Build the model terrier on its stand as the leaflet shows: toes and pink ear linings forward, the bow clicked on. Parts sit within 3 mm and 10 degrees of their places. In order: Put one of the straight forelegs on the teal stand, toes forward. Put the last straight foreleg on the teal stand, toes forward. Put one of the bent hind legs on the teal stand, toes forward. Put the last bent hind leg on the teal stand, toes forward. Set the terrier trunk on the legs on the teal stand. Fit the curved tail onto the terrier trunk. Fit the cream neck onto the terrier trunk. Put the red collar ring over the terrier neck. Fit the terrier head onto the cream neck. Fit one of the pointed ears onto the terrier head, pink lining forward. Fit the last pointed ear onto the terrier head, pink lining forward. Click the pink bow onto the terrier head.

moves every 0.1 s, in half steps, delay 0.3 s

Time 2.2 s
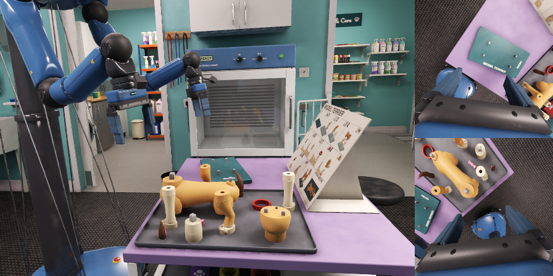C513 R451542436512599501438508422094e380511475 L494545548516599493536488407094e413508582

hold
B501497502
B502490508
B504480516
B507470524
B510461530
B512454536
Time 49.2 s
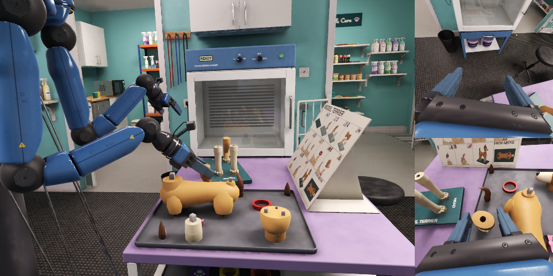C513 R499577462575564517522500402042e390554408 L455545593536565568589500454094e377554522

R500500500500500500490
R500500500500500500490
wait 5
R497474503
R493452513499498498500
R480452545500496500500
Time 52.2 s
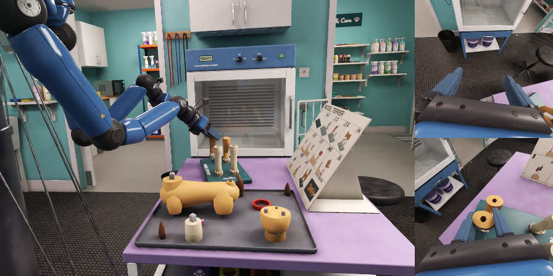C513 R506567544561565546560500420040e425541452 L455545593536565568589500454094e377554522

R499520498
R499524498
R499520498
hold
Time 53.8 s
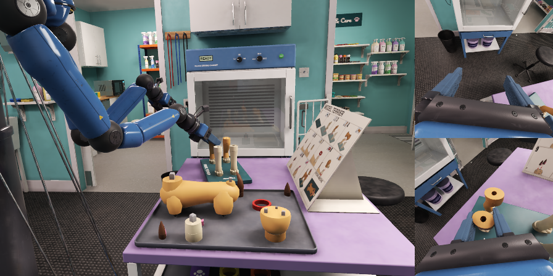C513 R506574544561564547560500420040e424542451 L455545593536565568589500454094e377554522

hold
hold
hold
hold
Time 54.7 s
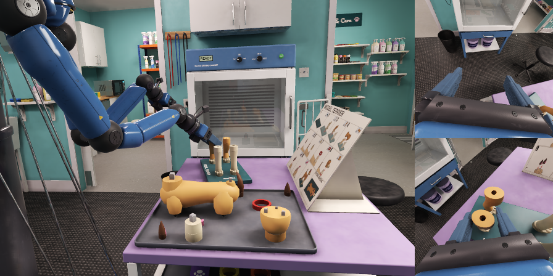C513 R506574543561564546560500420053e424543450 L455545593536565568589500454094e377554522

R482450414500516500500 L529510402493516495500
R488466396500524500500 L534512393487524493500
R491478389500532500500 L536514391484528493500
R491484387500538500500 L536516391481532492500
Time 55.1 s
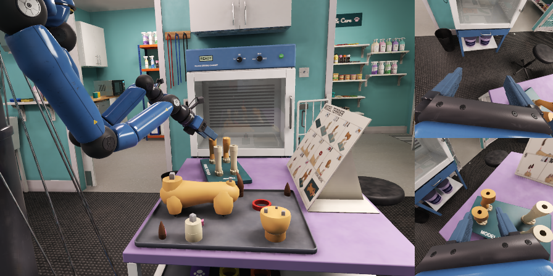C513 R500562533563564544557500418053e418547442 L458547582540565565586498450094e373554519

R492488385500540500500 L534516393479534494500
R494490384500538500500 L534516393481534495485
R494494384498538501500 L533516391479532496500
R493496383498540501500 L533516388479532496500
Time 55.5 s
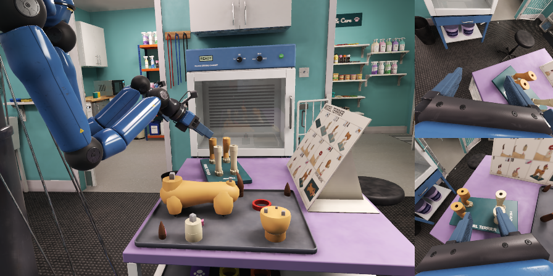C513 R498557508572564528536501407053e412552432 L466550558555569546573486433094e369554517

R493498383500540500500 L533516388480534498500
R493498383499538498500 L532516390479534499500
R493500383497538500500 L530516391477534500500
R491502384498540501500 L530518391478532502500
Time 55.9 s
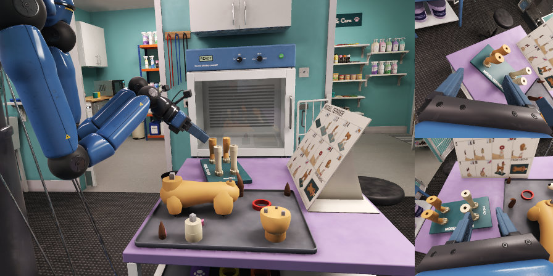C513 R496556486576564509511501401053e407553425 L472553537565572525557475422080e368554517

R491502384500540500500 L530518391480532504500
R493502383500540500500 L527516391480534504500
R491504381500540500500 L526518392480534504500
R490506382497538500500 L527518391479534506500
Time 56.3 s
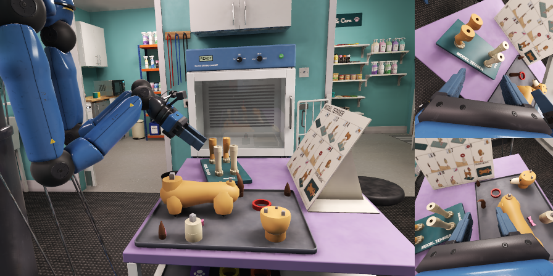C513 R494555458575564485479500402053e400554415 L480557510566574494535462415079e373554517

R488506384497538500500 L526520392481534508500
R490506385500540500500 L524522393482532509500
R488508384500540500500 L524524396482532509500
R488508384498538501500 L524526396482532509500
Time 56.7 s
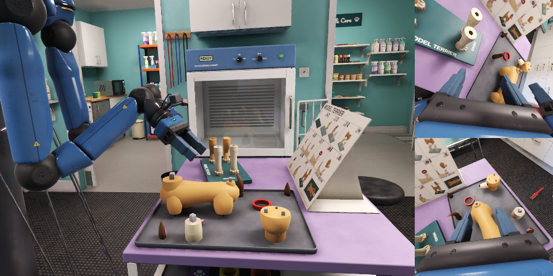C513 R492556433568564464453500412053e394554411 L485562486558574467515450415079e382553515

R488508386497538500500 L524530396485530510500
R488510386499538498500 L522532403488526510500
R488514386500534500500 L518532424491518508500
R487516392498530501500 L514528450494508502500
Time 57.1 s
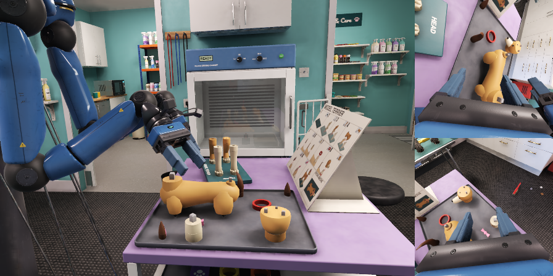C513 R489558407554565446430500429053e390554411 L490568463542573446500440420079e393551511

R491516415498520501500 L508516475
R494514441499510498500
R498510468499504498500 L500498500500500500500
hold
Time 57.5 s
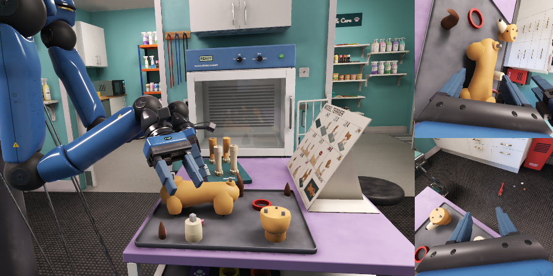C513 R487561386541565436416500446053e390554412 L494574449533571438494436423079e399549508

hold
R500500500
hold
hold
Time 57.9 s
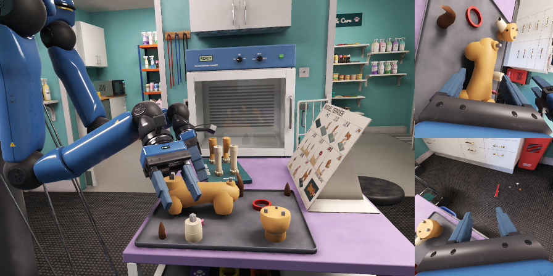C513 R486563378539564434414500450053e389554413 L494574448533571438494436424079e400548508

L504514489
L508530475
L509536470
L509534470
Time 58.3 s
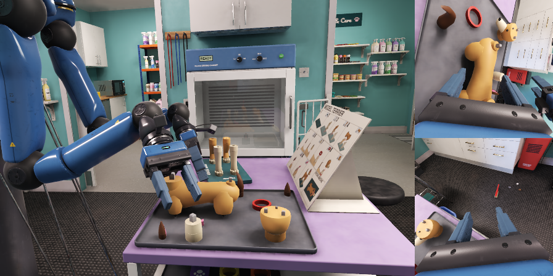C513 R486563378539564434414500450053e389554413 L494575448533571438494436424079e400548507

L506532472
L506528475
L505522481
L503516485
